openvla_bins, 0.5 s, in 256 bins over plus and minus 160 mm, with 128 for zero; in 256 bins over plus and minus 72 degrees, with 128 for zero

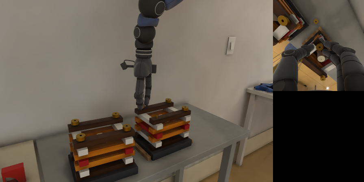R 21 45 757, -3 95 31, 23 -29 93, 28, tips 0 -25 177, 15 25 178, -15 24 178. Base. Camera 456, 2 -95 -31

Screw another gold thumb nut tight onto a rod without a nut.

129 129 128 129 89 116 13 128 136 126 128 124 127 128 124 127 128 128 128
